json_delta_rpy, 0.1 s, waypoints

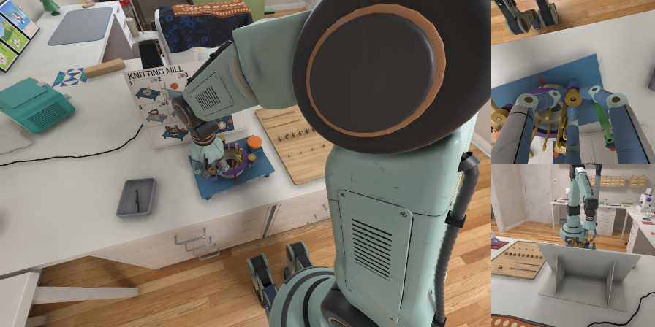R 390 195 124, -1 0 -100, 67 74 0, 23, tips 0 -20 146, 19 9 146, -15 9 146. Camera 49 189 642, 53 -16 -83, -30 -96 0

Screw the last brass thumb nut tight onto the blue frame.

{"arm": {"position": {"x": 0.8, "y": 0.1, "z": -1.1}, "rotation": {"roll": 0.1, "pitch": -0.1, "yaw": 0.4}, "grip": 0.22, "thumb": {"thumb_x": 0.0, "thumb_y": -4.0, "thumb_z": 0.0}, "index": {"index_x": 2.3, "index_y": 1.8, "index_z": -0.2}, "middle": {"middle_x": -3.9, "middle_y": 2.6, "middle_z": -0.1}}}
